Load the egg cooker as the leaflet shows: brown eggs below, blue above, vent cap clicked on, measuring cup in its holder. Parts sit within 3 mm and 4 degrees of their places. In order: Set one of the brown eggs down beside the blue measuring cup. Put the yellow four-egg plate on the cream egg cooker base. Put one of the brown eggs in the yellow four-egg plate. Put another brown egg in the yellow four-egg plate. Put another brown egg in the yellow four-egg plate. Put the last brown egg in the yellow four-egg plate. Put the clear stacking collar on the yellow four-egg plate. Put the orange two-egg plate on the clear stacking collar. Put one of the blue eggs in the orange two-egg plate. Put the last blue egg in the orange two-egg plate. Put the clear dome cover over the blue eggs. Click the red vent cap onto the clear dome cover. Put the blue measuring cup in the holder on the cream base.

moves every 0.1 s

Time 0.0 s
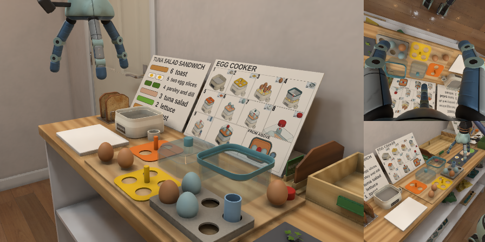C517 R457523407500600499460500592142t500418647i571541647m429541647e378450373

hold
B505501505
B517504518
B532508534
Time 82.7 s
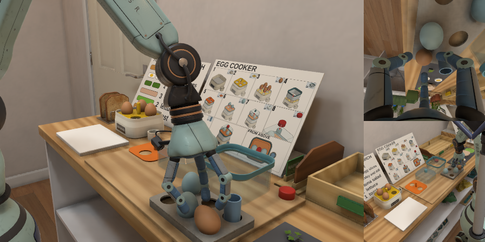C517 R510580376520594474593490536056t500464646i531518646m469518646e438459397

R496502505488507489500
R496502505489506489500
R497502503492504491500
R499501502495502494500
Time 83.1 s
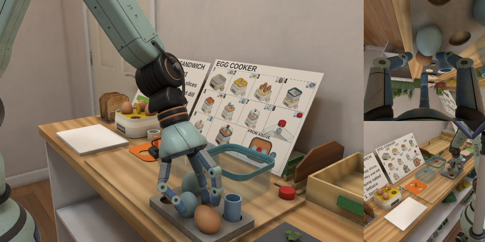C517 R509581378531586459593481531056t500464646i531518646m469518646e436459401

hold
hold
hold
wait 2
R501502498501500499500
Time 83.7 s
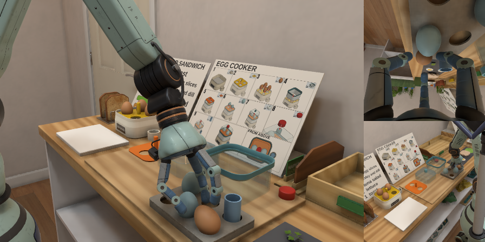C517 R510581378532585458593480531056t500464646i531518646m469518646e436459402

R502505496502500497500
R503507494503499497500
R503507494503498497500
R503508494503498496500
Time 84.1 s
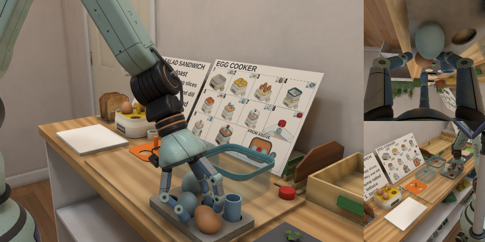C517 R511584375537585462591474532056t500464646i531518646m469518646e438460401

R503508494504499496500
R502506494504499497500
R502505496503499498500
R501504498
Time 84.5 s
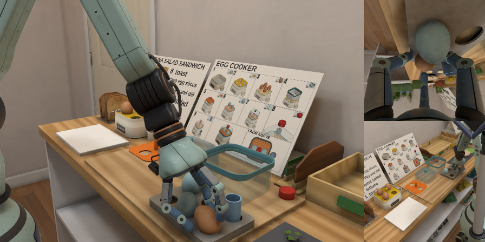C517 R512587373541585467590469532056t500464646i531518646m469518646e440460399

R500501499500500499500
hold
Rt500504500i496498500m504498500
hold
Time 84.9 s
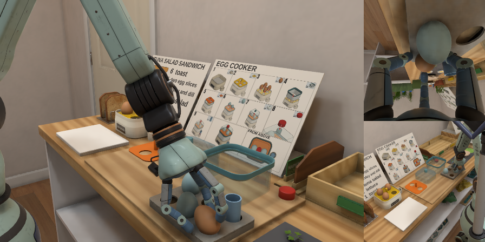C517 R512587373541585467589469532052t500465646i529517646m471517646e440460399

Rt500504500i496498500m504498500
Rt500499500i496498500m504497500
Rt500499500i501500500m504497500
Rm504498500
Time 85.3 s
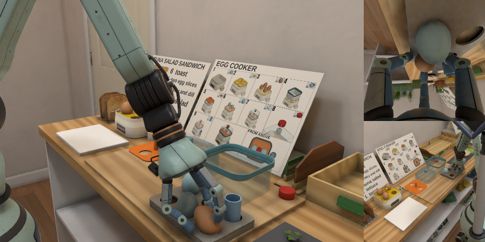C517 R512587373541585467589469532048t500465647i528516647m475514646e440460399

Rm504498500
Rm504498500
Rt500501500i499500500m501500500
Rt500504499i495497499m504497498
Rt500508498i491494497m508495496
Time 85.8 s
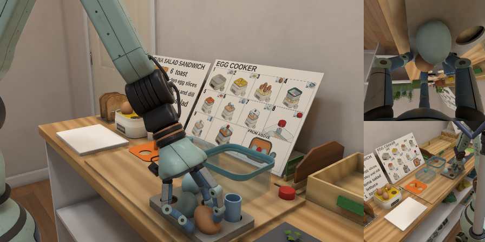C517 R512587373542585467589469532046t500465647i527516646m478513646e440460399

Rt500509497i489493496m511494495
Ri490494497
Rt500509497i491495497
Ri492494497
hold
hold
hold
Rm510496496
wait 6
Ri492493497
Rm511497496
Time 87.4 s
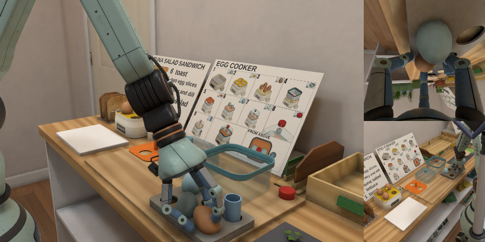C517 R512587373542585467589469532044t500466646i526515646m478512646e440460399

hold
hold
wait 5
Rm510496497
hold
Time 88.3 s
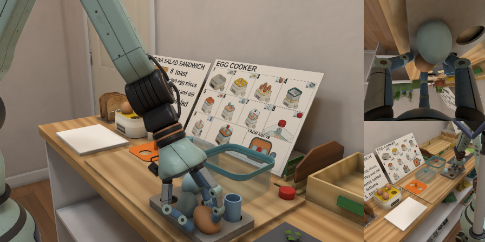C517 R512587373541585467589469532044t500466646i526515646m478512646e440460399

Ri492493497
hold
hold
hold
hold
hold
Ri493493497
hold
hold
Rt500510497
hold
hold
Rm510496496
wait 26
Rt499510497
Rt499510497
Rt499510497
Rt499510497
Rt499510497
Rt499510497
Rt499510497
Rt499510497
Rt499510497
Rt499510497
Rt499510497
Rt499510497i493493498
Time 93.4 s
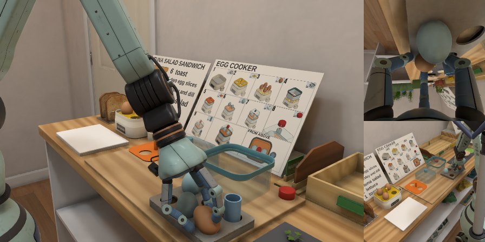C517 R512587373542585467589469532044t500466646i527515646m478512646e440460399

Rt499510497
Rt499510497
Rt499510497
Rt499510497
Rt499510497
Rt499510497
Rt499510497
Rt499510497
Rt499510497
Rt499510497
Rt499510497
Rt499510497
Rt499510497
Rt499510497
Rt499510497
Rt499510497
Rt499510497
Rt499510497
Rt499510497
Rt499510497
Rt499510497
hold
hold
Rm509496497
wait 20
Rt500506498i495496498m506497498
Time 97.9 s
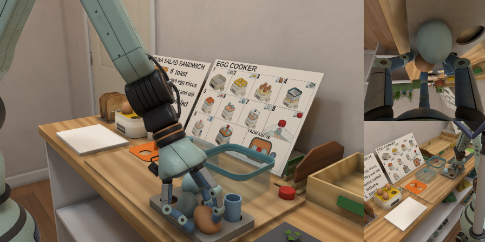C517 R512587373542585467589469532044t500466646i527515646m478512646e440460399

Rt500501500i499499500m501500500
Rt500498500i502501500m498501500
Rt500496500i503502500m497502500
hold
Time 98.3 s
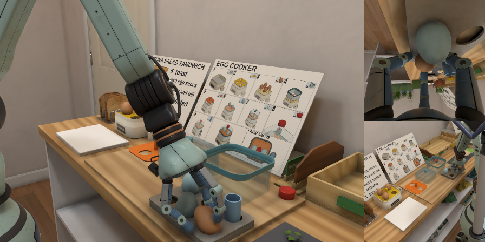C517 R512587373542585467589469532050t500463646i529517646m476514646e440460399

Rt500501500
Rm494504500
R501500500501501502500t500502500i501500500
R501500500501502504500m495503500
R501499500501503504500i501501500
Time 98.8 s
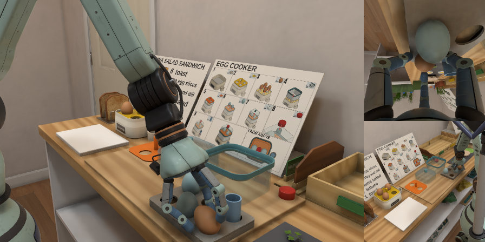C517 R512587373538586467591471530054t500465646i530517646m470517647e440461399

R501499501502504504500
R501499501502504505500
R501500501501504505500
R501500500501503504500
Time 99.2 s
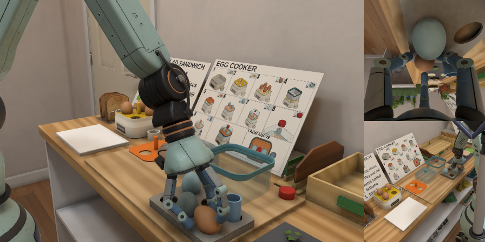C517 R512587374530589467594477524056t500465646i531518646m469518647e441461399

R501500500501502503500
R500500500
hold
hold
Rt500504500i496498500m504497500
